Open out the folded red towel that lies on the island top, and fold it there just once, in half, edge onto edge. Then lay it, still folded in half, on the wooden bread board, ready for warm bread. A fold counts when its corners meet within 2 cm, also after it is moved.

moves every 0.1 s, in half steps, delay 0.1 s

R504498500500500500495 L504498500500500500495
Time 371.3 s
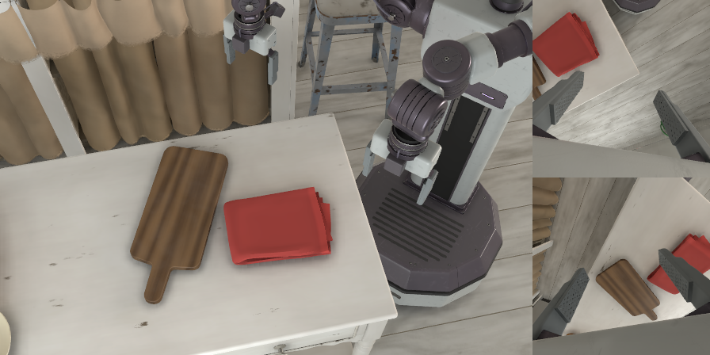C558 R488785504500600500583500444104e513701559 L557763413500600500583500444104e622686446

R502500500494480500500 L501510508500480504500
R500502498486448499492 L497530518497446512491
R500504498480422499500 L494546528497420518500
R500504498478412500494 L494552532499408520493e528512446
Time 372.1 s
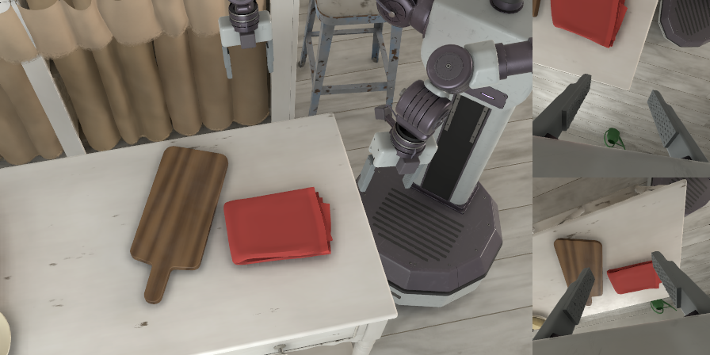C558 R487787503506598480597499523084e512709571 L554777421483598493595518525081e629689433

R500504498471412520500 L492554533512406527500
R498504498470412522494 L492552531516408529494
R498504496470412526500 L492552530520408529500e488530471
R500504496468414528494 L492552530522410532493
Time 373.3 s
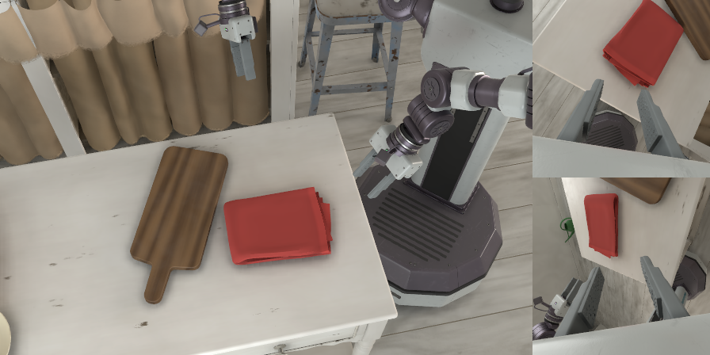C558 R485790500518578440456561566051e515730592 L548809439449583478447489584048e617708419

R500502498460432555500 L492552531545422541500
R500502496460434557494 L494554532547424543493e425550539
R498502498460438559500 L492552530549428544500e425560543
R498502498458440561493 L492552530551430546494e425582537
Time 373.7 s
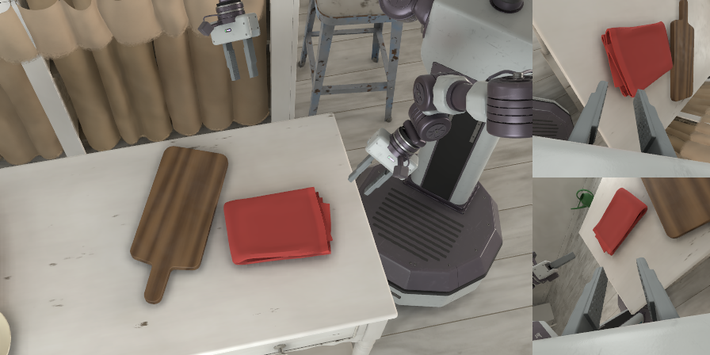C558 R485791500520567429415548521041e518732596 L546819444439575474422451540036e604717424

R500504496458444561500 L488556527553434544500e427600537
R500508494458448559497 L484564525551438542500e431598543
R500508494465460548500 L477564514540452535500e448596530
R502510496474476528500 L476558504525470522500e478594494
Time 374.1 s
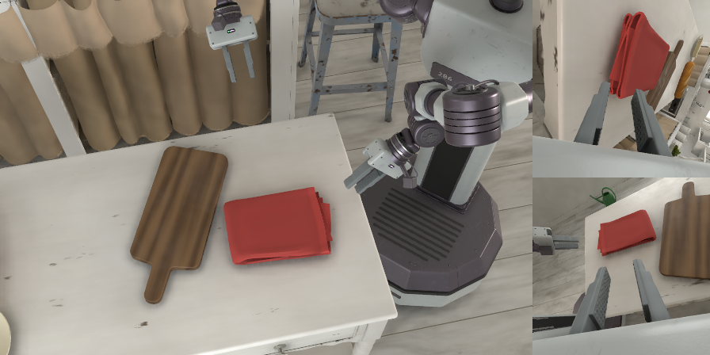C558 R484792499524555420403511479034e519735598 L543831450431567471434426486031e590733431

R504508494485488511500 L474548494511486511500e507588460
R507508492492494503496 L477542488e524582446
R506506494494496500500 L479538488e530578446
R504508496 L479538490e532574448
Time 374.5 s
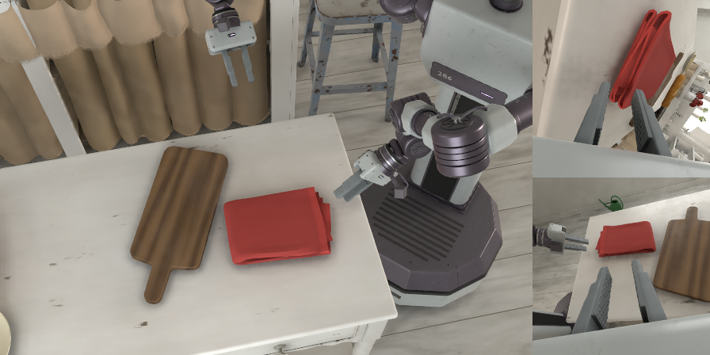C558 R484794498526549417405500470030e518738598 L538841449430564470441423475031e589751427

R502506498496498498500 L484526493e527552464
L494512498
hold
hold
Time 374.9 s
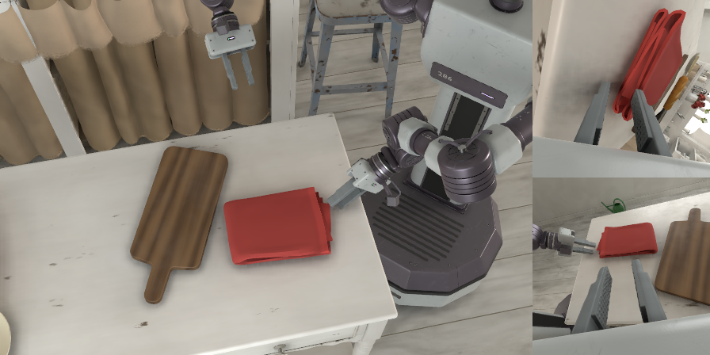C558 R484796497528547416405500469030e517739598 L535846447430564469441423475031e593761420

hold
R504498500 L502498500
hold
R506498500
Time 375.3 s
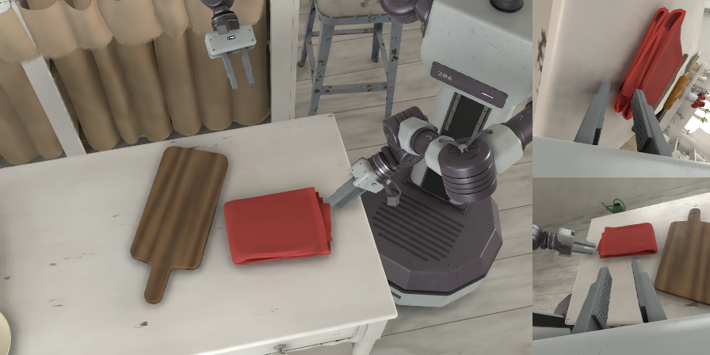C558 R484796497528547416405500469030e517739598 L535846447430564470441423475031e593761420

R506496500
hold
hold
hold
L490500495e511514485
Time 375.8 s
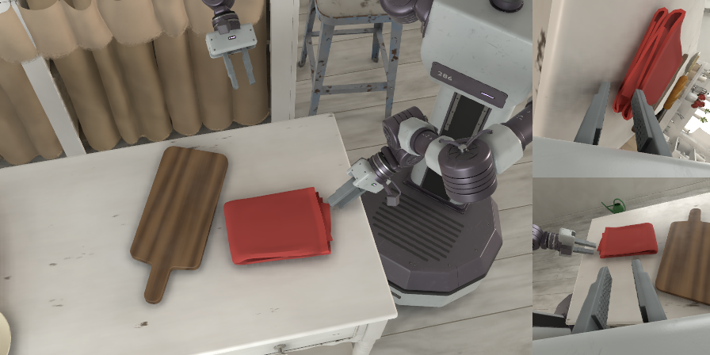C558 R485796497528547416405500469030e517739598 L535846447430564470441423475031e593761420

L477500488e520520477
L471496484e520514477
L473490486500500500493e509498487
L479486490e504490496
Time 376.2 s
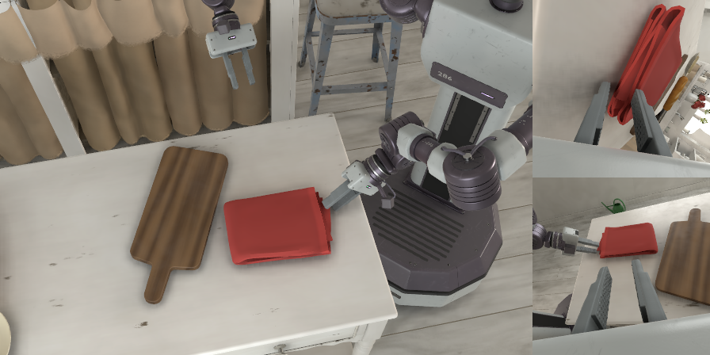C558 R485796497528547416405500469030e517739598 L531846445430564469441423475031e596764417

L484488495500500502482e500490496
L494498498e500498498
L502506500500500500481
L508514503
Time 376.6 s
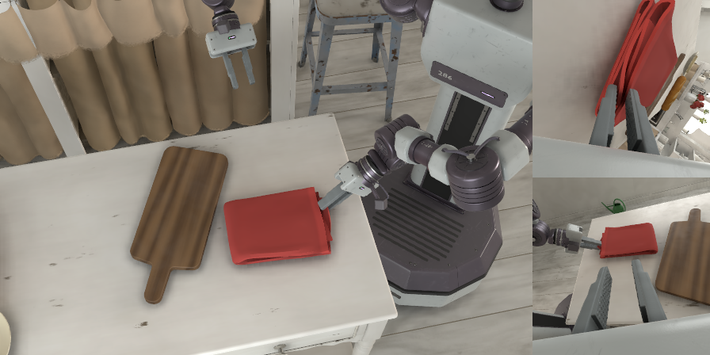C558 R485795497528547416405500469030e517739598 L527845444429564469441423475011e597763416

L506512502
L506508502
hold
hold
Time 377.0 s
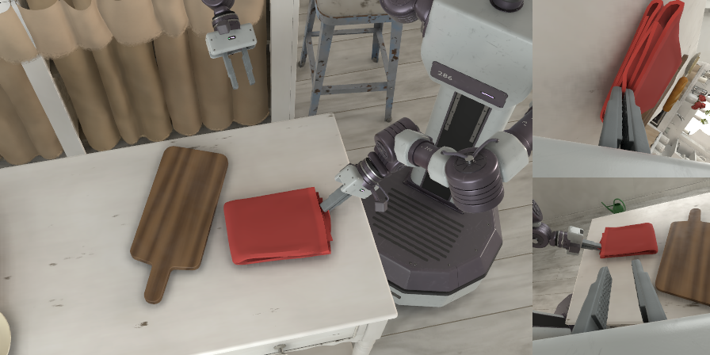C558 R485796497528547416405500469030e517739598 L528847444430564469441423475003e597764416

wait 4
L504498500
hold
hold
hold
L508472503496504502500
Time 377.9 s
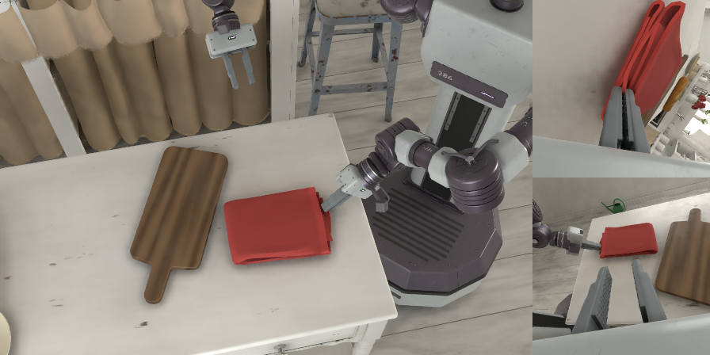C558 R485796497528547416405500469030e517739598 L528847444430564469441423475002e597764416

L514442505492508503500e494464504
Re498500498 L518410507486510503500e485440515
L518392507482510505500e480420529
L510376499476512504500e481382539
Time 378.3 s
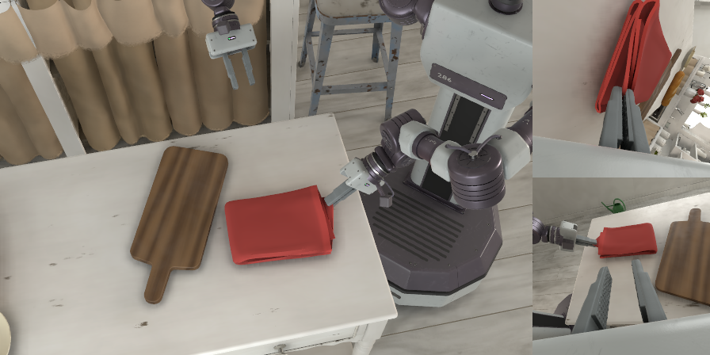C558 R485796497528547416405500469030e517740598 L530838445427562470441422481002e596758417

L503376486474514506500
L490376471472516506500
L483382461472516506500
L475382452469516508500
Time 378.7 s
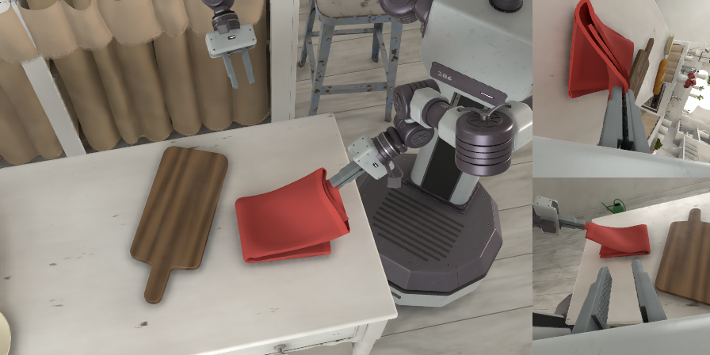C558 R485796498528547416405500469030e517739598 L530815443423554467443418499002e596738420

L473384452469514508500
L471382452469514508500
L471382454467514508500e565460466
L471384452467514508500e562464470
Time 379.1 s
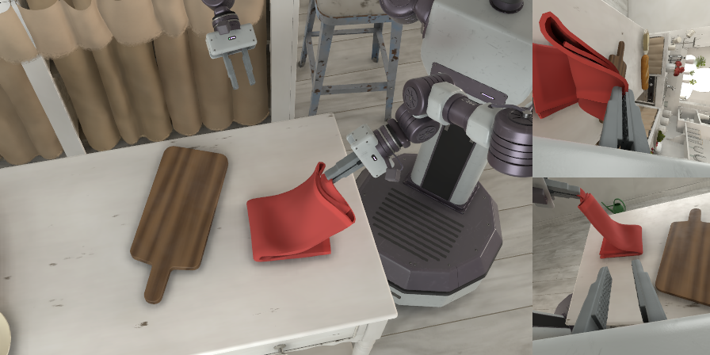C558 R485796497528547416405500469030e517739598 L524793433417544465447418521002e608727413

L473384452467512508500e558466476
L475382454467512508500e556470480
L477384458466512506500e551470488
L479382462464510505500e544468495
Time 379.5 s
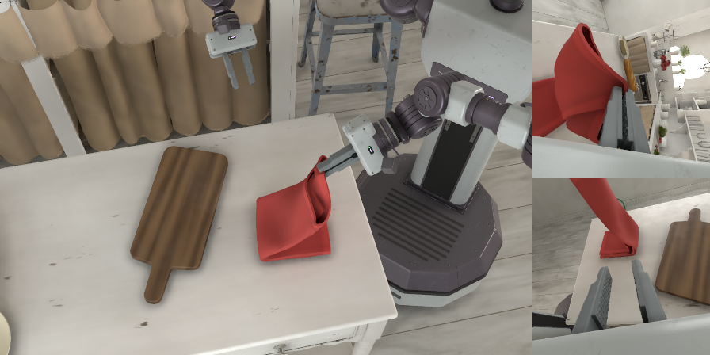C558 R485796497528547416405500469030e517739598 L518768423412531464454423544002e623718408

L482382467462510503500e538464503
L486380473462510501500e533460508
L489380481460510499500e531456514
L495382486458508497500e529454520
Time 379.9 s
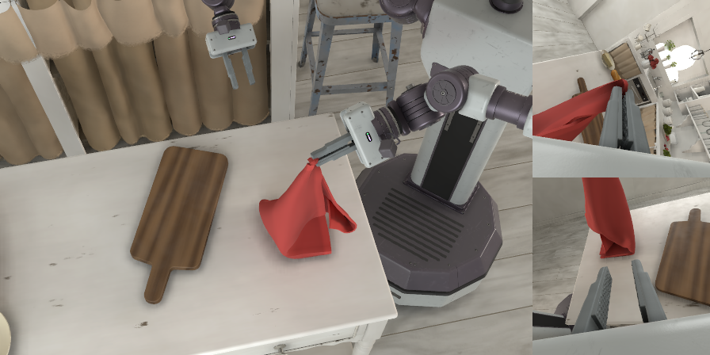C558 R485795497528547416405500469030e517739598 L514748417410522463458434562002e628712408

L499384492458508495500e526454526
L500384496458508495500e524454528
L502382500456508495500e524454532
L504384500454506495500e520454533
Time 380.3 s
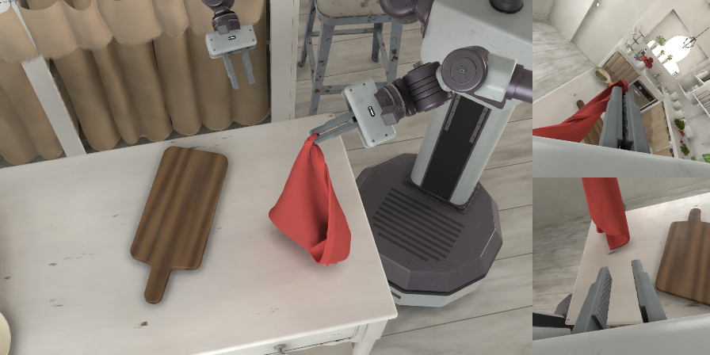C558 R485796497528547416405500469030e517739598 L512726415408514463461454580002e634703413

L506386500456506493500
L504388500458504493500
L504392500458504493500
L504410502464502495500
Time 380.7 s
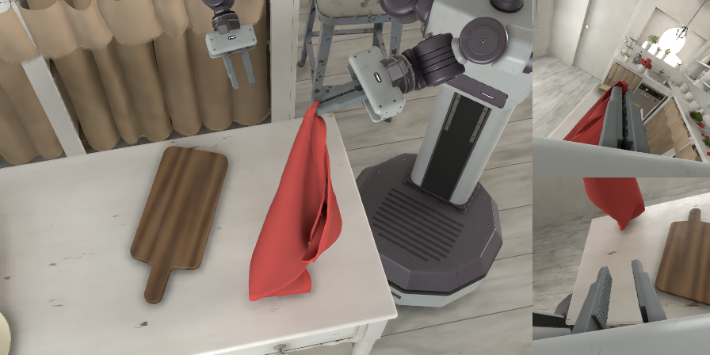C558 R485796497528547416405500469030e517739598 L512702415407507464463484592002e639693421

L506432502472502496500
L504462502
L504484500
L504496500498500502500
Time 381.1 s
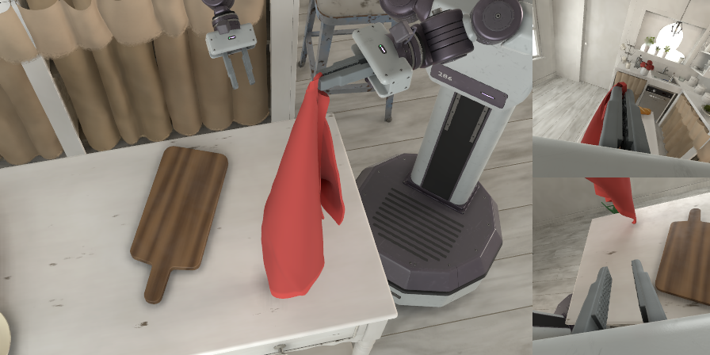C558 R485796497528547416405500469030e517739598 L513691415407504464464500593002e640690424

hold
hold
hold
hold
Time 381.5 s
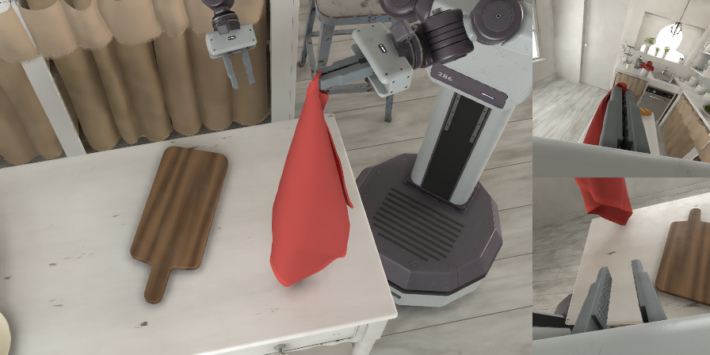C558 R485796497528547416405500469030e517739597 L513690415407503464464500593002e640690424

hold
hold
hold
hold
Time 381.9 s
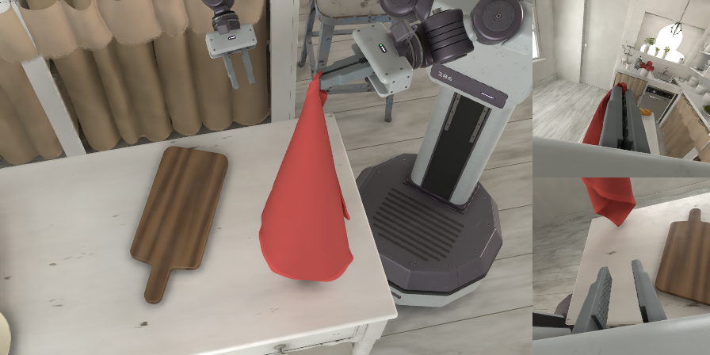C558 R485796497528547416405500469030e517739598 L513690415407503464464500593002e640690424

hold
hold
hold
hold
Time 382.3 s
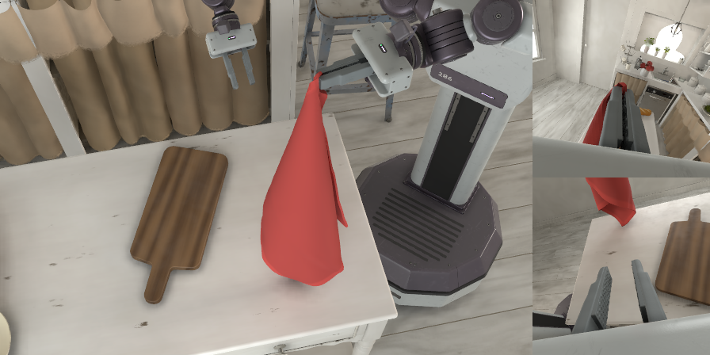C558 R485796497528547416405500469030e517739598 L513690415407503464464500593002e640690424

hold
hold
hold
hold
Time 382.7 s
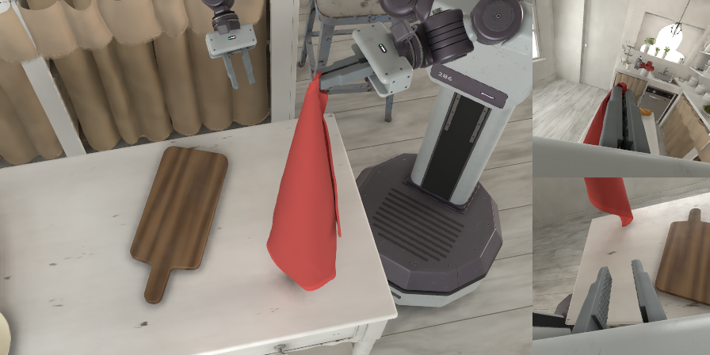C558 R485796497528547416405500469030e517739598 L513690415407503464464500593002e640690424

hold
hold
hold
hold
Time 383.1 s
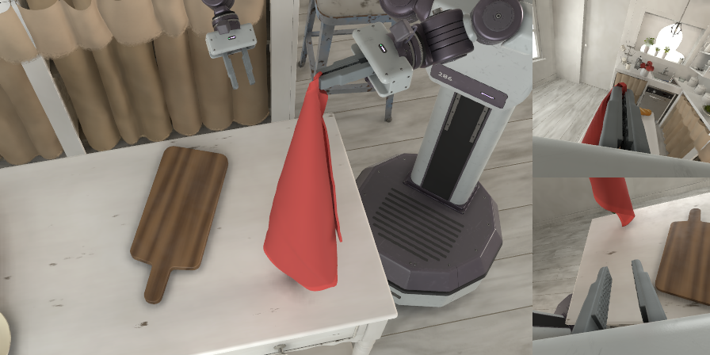C558 R485796497528547416405500469030e517739598 L513690415407503464464500593002e640690424

hold
hold
hold
hold
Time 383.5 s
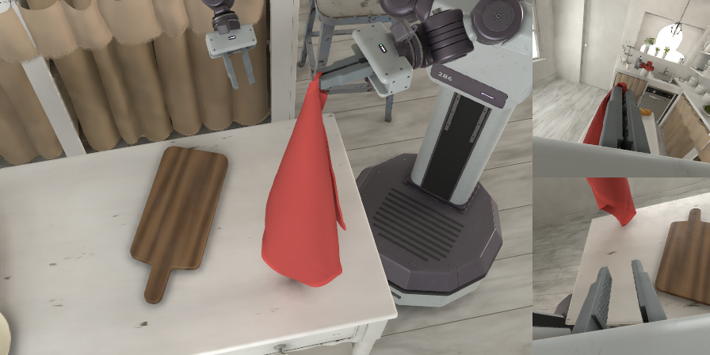C558 R485796497528547416405500469030e517739598 L513690415407503464464500593002e640690424

hold
hold
hold
hold
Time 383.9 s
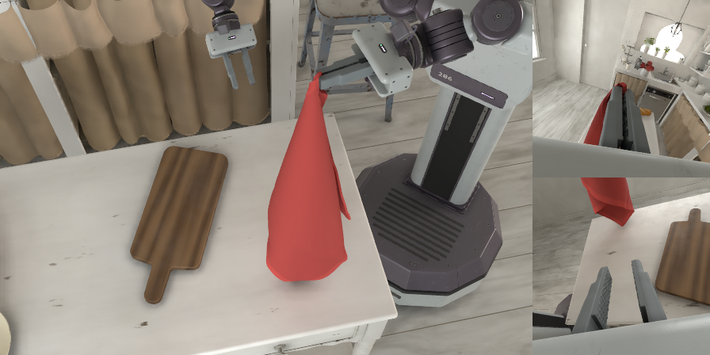C558 R485796497528547416405500469030e517739598 L513690415407503464464500593002e640690424

hold
hold
hold
hold
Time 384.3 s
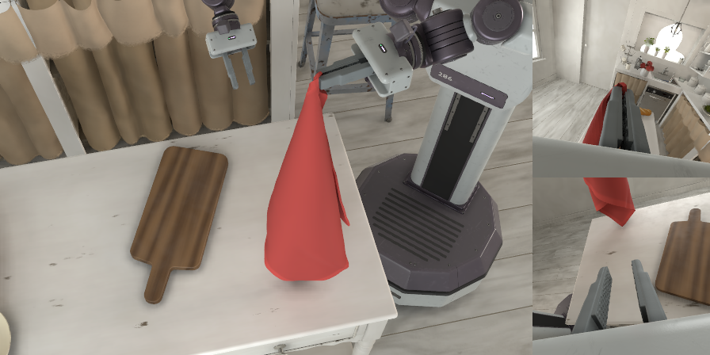C558 R485796497528547416405500469030e517739598 L513690415407503464464500593002e640690424

hold
hold
hold
hold
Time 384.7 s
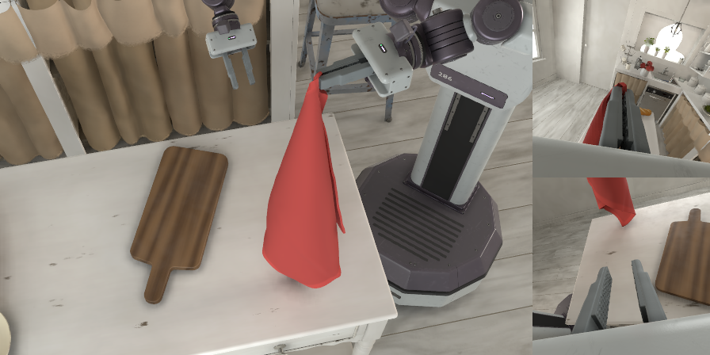C558 R485796497528547416405500469030e517739598 L513690415407503464464500593002e640690424

hold
hold
hold
hold
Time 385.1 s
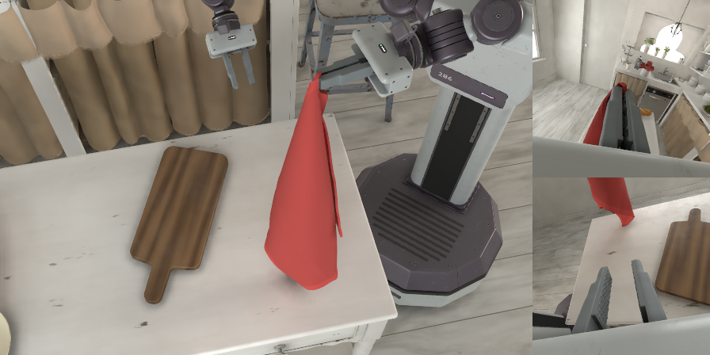C558 R485796497528547416405500469030e517739598 L513690415407503464464500593002e640690424

hold
hold
hold
hold
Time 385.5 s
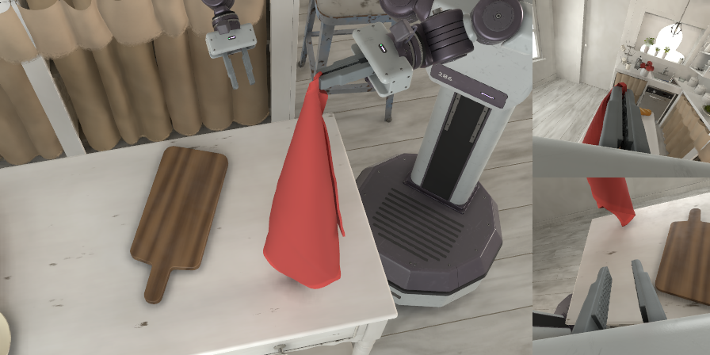C558 R485796497528547416405500469030e517739598 L513690415407503464464500593002e640690424

hold
hold
hold
hold
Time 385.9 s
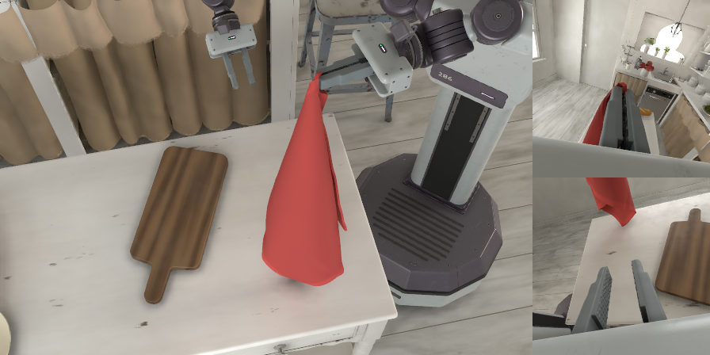C558 R485796497528547416405500469030e517739598 L513690415407503464464500593002e640690424

hold
hold
hold
hold
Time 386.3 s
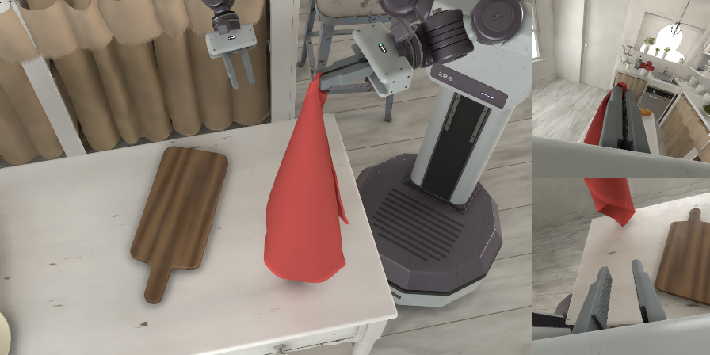C558 R485796497528547416405500469030e517739598 L513690415407503464464500593002e640690424

hold
hold
hold
hold
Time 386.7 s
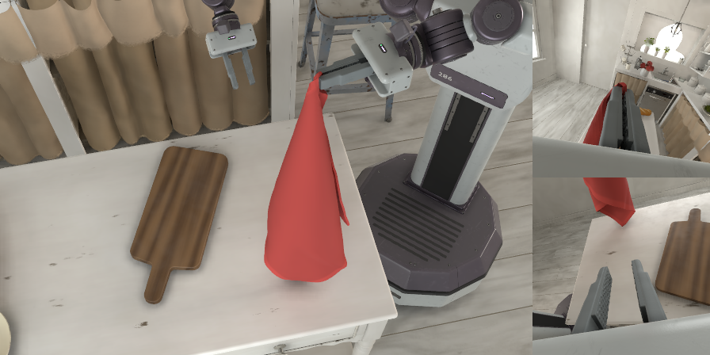C558 R485796497528547416405500469030e517739598 L513690415407503464464500593002e640690424

hold
hold
hold
hold
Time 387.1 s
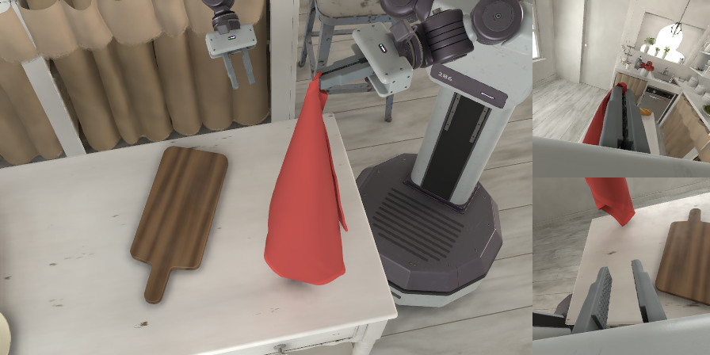C558 R485796497528547416405500469030e517739598 L513690415407503464464500593002e640690424

hold
hold
hold
hold
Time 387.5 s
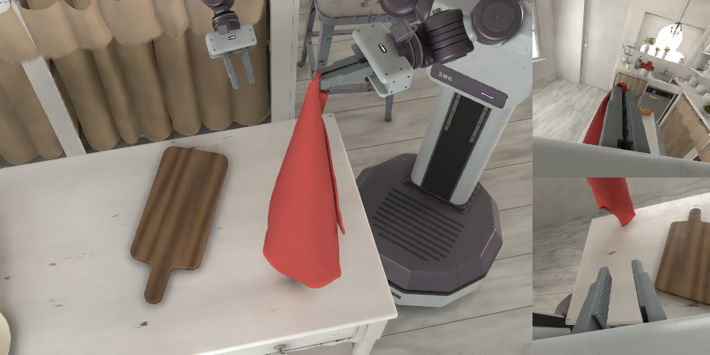C558 R485796497528547416405500469030e517739598 L513690415407503464464500593002e640690424

hold
hold
hold
hold
hold
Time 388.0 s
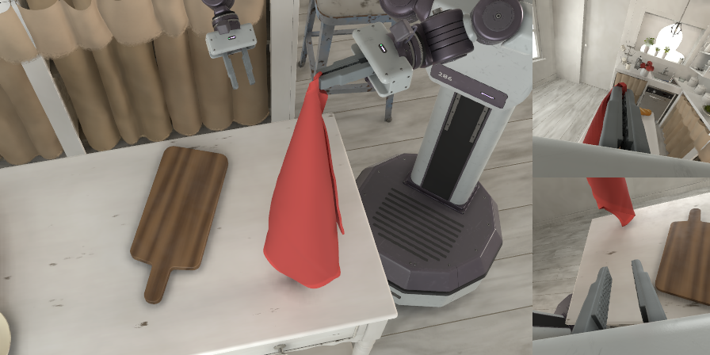C558 R485796497528547416405500469030e517739598 L513690415407503464464500593002e640690424

hold
hold
hold
hold
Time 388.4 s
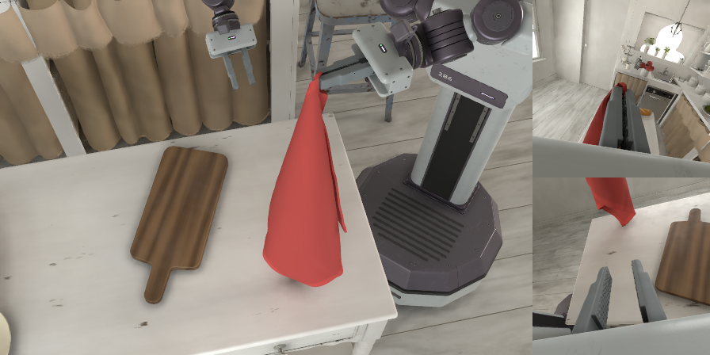C558 R485796497528547416405500469030e517739598 L513690415407503464464500593002e640690424

hold
hold
hold
hold
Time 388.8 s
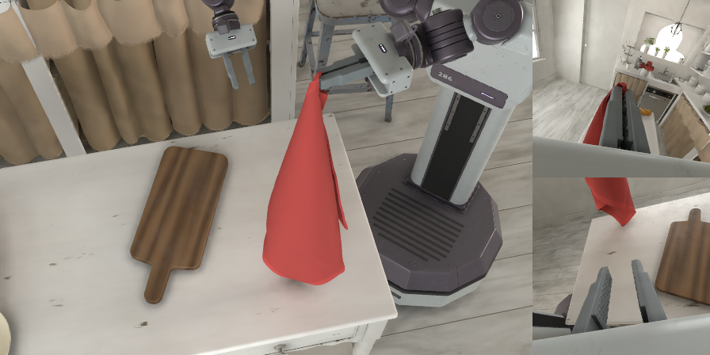C558 R485796497528547416405500469030e517739598 L513690415407503464464500593002e640690424

hold
hold
hold
R505496490 L514492499497500488500
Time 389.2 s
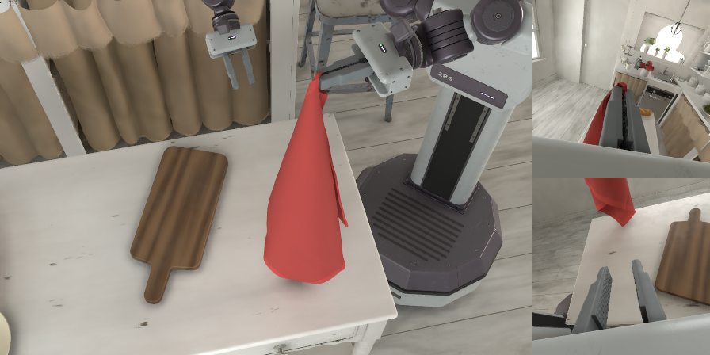C558 R485796497528547416405500469030e517739598 L513690415407503464464500593002e640690424

R505494480498500500500 L524486498494500475500e510476531
R508492472496500500500 L532480496492498469500
R506492474 L534480496492498469500
R506492472496500500500 L534482496494500468500
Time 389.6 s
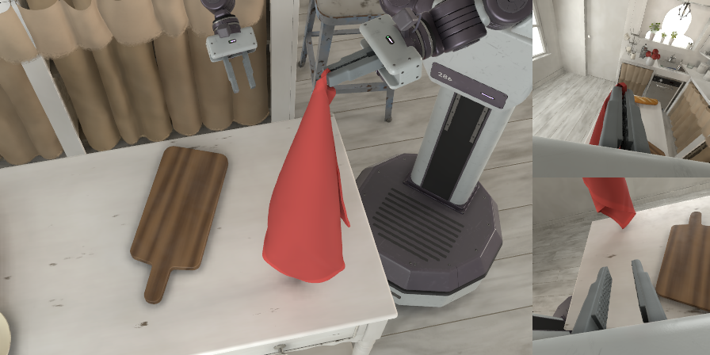C558 R485795493528546415405500469030e516740597 L516688414408515463464509593002e643687428

R504494472496500500500 L532482494494500468500
R506494470496500498500 L533484492494500468500
R506494472 L532482494492502469500
R506492472496500500500 L532482496490504469500
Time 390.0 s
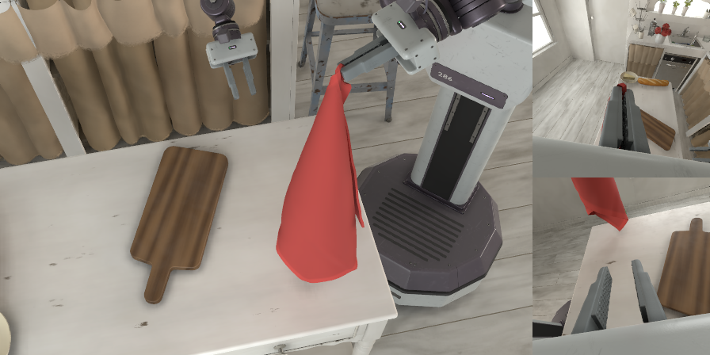C558 R486794488528543415405500469030e513742595 L522685413414533462467520592002e643682435

R506492472496500500500 L532484494490504469500
R506492470496500500500 L530486494488504471500
R506494470496500500500 L529490492486506473500
R506494470496500500500 L527492490484508475500
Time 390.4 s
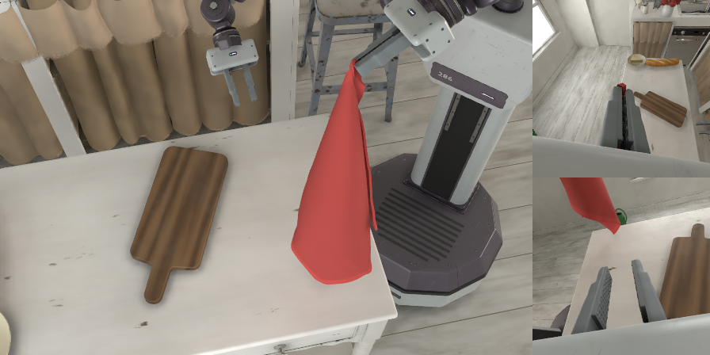C558 R486793482529541414405500469030e511745593 L527683411420547462476532591002e640679444

R506492470496500498500 L525492490482510475500
R506492470496502498500 L525494490480512477500
R506494472496500500500 L523496490479514478500
R508494472496500500500 L521496487479514480500
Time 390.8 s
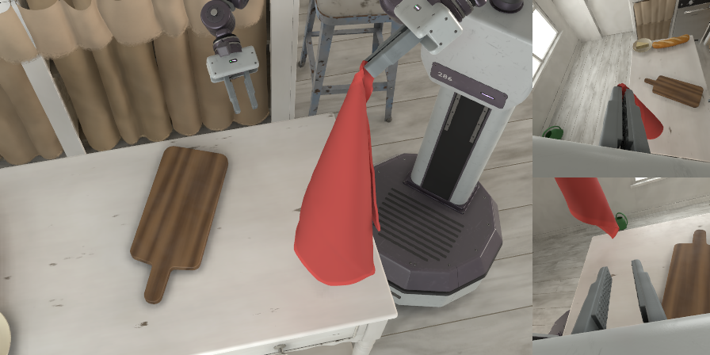C558 R487792476529539412405500469030e508747590 L531682409426555461489546588002e636678451

R506492472496500500500 L519498487479514480500
R506492470 L517500487479516480500
R506494472496500500500 L517500487479516480500
R506494472496500500500 L517500487479516482500
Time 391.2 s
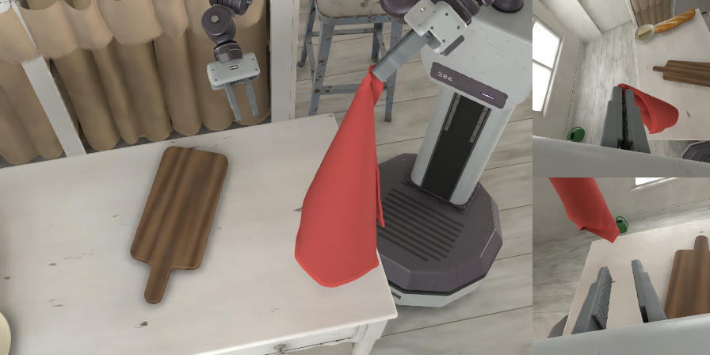C558 R487791471529537412405500469030e506750588 L534682407430559461504558581002e634678454

R508494472496500500500 L517502489477516482500
R506492470496500500500 L517502489477518482500
R508492470496500498500 L515504489479518482500
R506494470496500498500 L509504489479518484500e484506497
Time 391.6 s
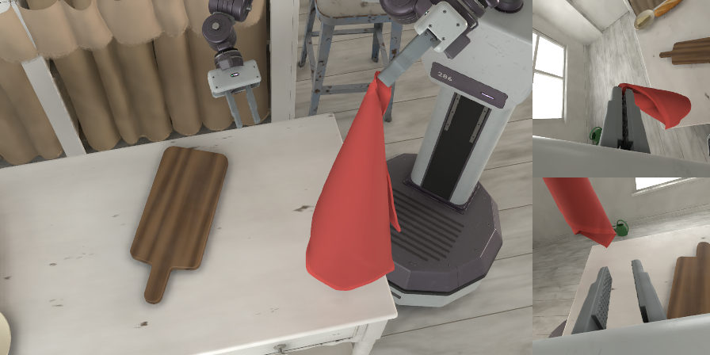C558 R488790465530534411405500468030e503753585 L536682404433562460520568570002e634677455

R506494468 L505506490479518484500e482508493
R506494468496502500500 L503508490477518486500e486506493
R508492469496502500500 L501510490477518486500e492506493
R510494467496500500500 L499510492477520488500e495506490
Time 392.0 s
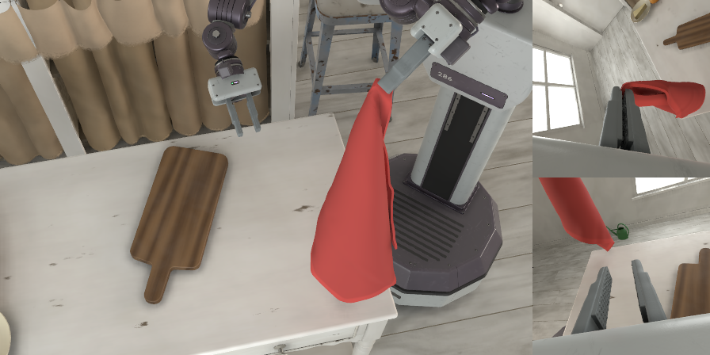C558 R489790459529532410405500469030e500756581 L536684402434563459535574557002e633678454

R510492467496500500503 L496510494477520488500
R509494465496500500500 L492512493477520490500
R506492466496500498500 L490514493477520490500e495506486
R508492467496500498500 L490512493477520490500e493506483
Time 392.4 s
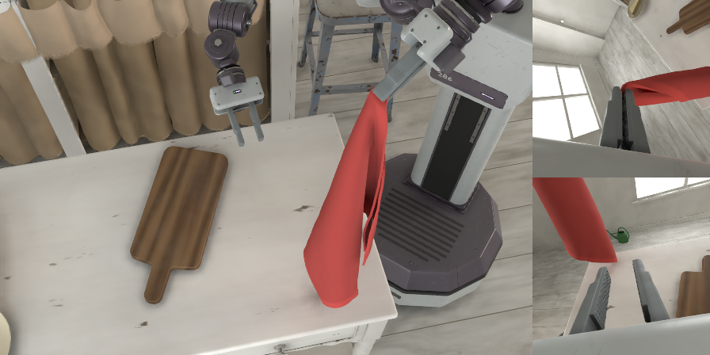C558 R490789452530529409405500469033e498760577 L534686400433561458547579539002e634678453

R508492467496500500500 L491514491477518490500e495504486
R508492467496500500500 L490512493477518490500
R508492469496500500500 L492512495479518490500
R507494480 L496506496484512493500
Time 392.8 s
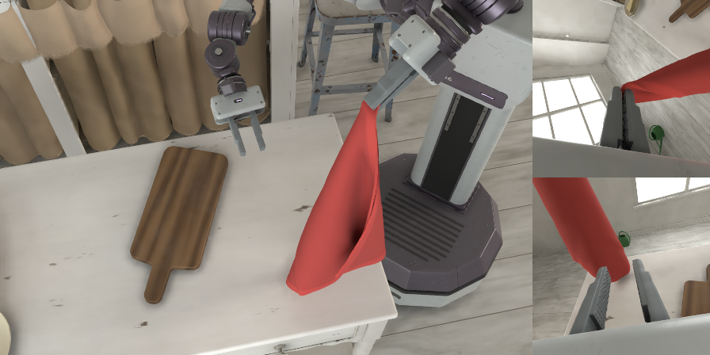C558 R491788445530527409405500468033e495764572 L531689399432559457557580520002e634679450

hold
R504498500 L504498502
hold
hold
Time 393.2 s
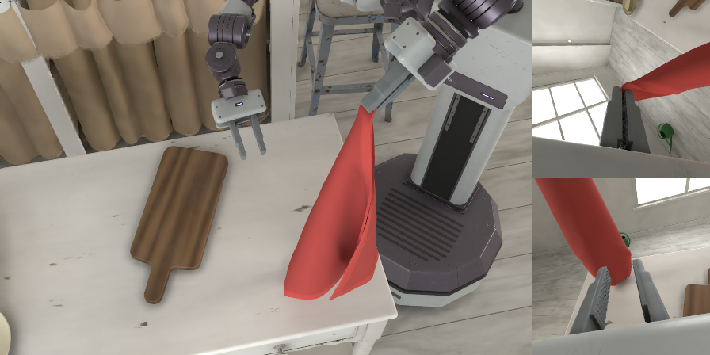C558 R491787443530526408405500469033e495765570 L531690398432559457559579514002e634679450

hold
R502498500
hold
hold
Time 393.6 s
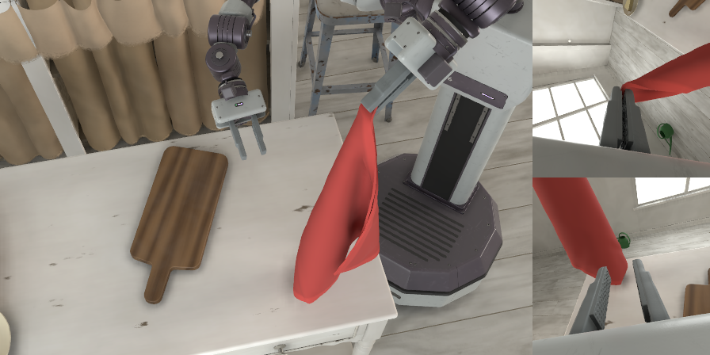C558 R491787443530526408405500469033e495765570 L531690398432559457559579515002e634679450

hold
hold
hold
hold
